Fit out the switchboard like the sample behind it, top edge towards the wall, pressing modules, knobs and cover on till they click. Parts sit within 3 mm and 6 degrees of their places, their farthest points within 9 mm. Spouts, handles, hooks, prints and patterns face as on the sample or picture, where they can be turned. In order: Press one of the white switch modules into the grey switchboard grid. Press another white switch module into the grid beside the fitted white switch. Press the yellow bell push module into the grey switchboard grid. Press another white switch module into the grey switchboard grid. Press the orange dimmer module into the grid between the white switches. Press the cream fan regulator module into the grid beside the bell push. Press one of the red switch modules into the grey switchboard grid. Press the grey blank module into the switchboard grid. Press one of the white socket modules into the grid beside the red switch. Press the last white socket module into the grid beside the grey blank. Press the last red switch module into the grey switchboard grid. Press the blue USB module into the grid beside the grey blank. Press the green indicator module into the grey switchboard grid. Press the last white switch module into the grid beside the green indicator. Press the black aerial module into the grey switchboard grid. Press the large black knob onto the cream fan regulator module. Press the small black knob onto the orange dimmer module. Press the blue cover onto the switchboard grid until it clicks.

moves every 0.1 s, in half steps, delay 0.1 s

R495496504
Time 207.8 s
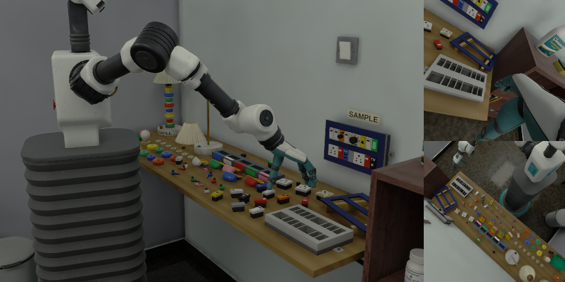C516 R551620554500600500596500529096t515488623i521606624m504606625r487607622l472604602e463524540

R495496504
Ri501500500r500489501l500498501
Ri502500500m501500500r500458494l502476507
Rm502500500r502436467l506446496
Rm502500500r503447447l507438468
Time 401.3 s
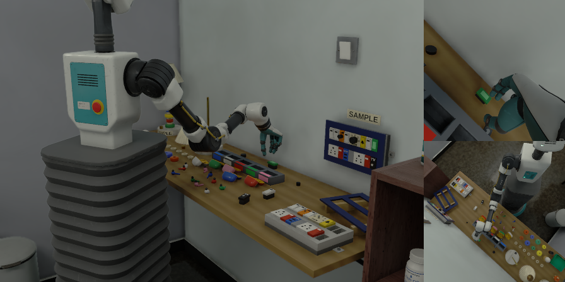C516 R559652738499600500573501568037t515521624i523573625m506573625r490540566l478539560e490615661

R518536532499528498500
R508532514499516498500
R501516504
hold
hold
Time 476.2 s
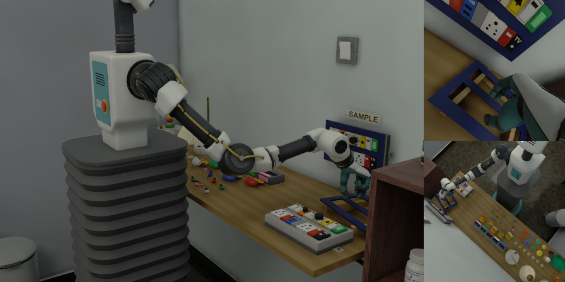C516 R616653613499600500592501540035t515522625i524572626m507572626r490540566l479539559e515613586

R529518506499516498500
R509504502
hold
hold
hold
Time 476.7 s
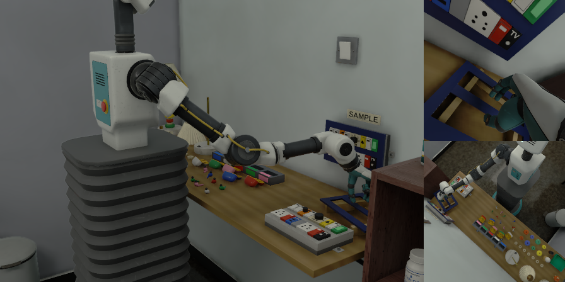C516 R622657614499600500595500531035t515522625i524572626m507572626r490540566l479539559e520608596

hold
hold
R496496499
hold
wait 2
R498510501
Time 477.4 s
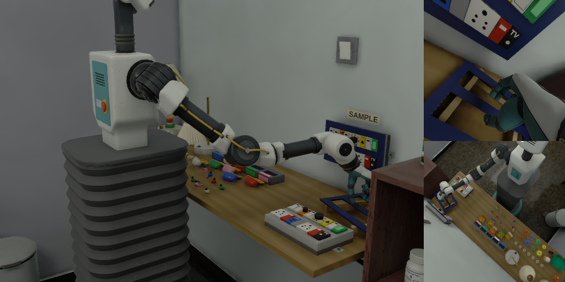C516 R622657614500600500595500531035t515522625i524572626m507572626r490540566l479539559e519608595

R498524501
R497530503
R496524501
R496518501
R496512501
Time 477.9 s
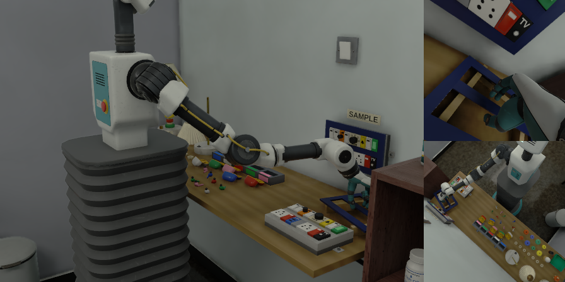C516 R622663614499600500595501531035t515522625i524572626m507572626r490540566l479539559e520608597

hold
hold
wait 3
Rt500506500i500494500m500494500
hold
Rt500507500i500494500m500494500
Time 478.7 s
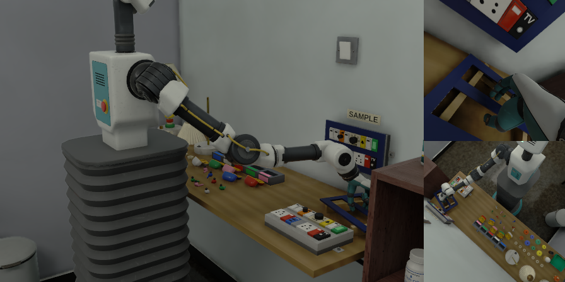C516 R622665614500600500595500531034t515522625i524571626m507571626r490540566l479539559e520608598

Rt500506500i500494500m500494500
Rt500506500i500494500m500494500
Rt500503500i500494500m500494500
Rt500505498i500497499m499498499
Rt501511496i499496498m499497497r500500498l500500499
